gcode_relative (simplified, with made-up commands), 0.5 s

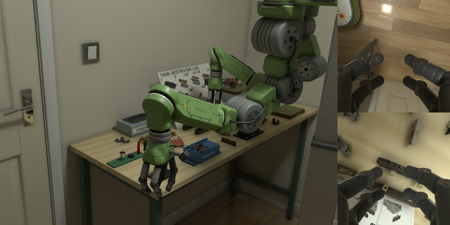R 430 -276 128, -1 -2 -100, -19 98 -2, 29, tips 18 -23 146, 18 22 147, -18 22 146, -18 -22 146. L 283 544 135, 0 0 -100, 10 100 0, 29, tips 18 22 146, 18 -23 147, -18 -22 146, -18 22 146. Base. Camera -132 1305 658, 43 -84 -33, -88 -47 3

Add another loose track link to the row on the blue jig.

T1 G91 G1 X-66.1 Y-113.2 Z-8.0 A0.9 B-0.4 C-22.5 S29.1
T2 G91 G1 X0.1 Y-0.3 Z0.2 A0.0 B0.0 C0.0 S29.1
